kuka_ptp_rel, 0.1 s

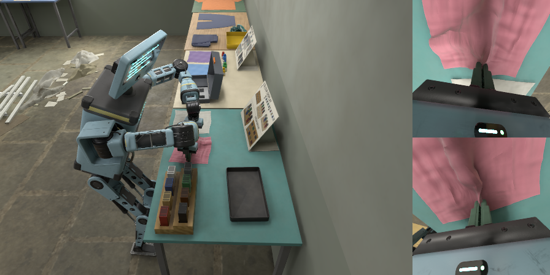R joints 119 -2 -124 101 91 -56 23, 362 34 814, -1 -3 -100, 98 -21 0, 2. L joints 112 51 -114 124 75 -71 -26, 385 225 846, 1 1 -100, -98 19 0, 2. Torso joints 442. Base. Camera 537 -1146 1975, -4 76 -64, 100 4 -2

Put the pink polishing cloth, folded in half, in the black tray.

R: PTP_REL {A1 0.10, A2 0.07, A3 0.08, A4 0.13, A5 0.06, A6 -0.07, A7 0.01}
R: GRIP(3.0)
L: GRIP(0.0)
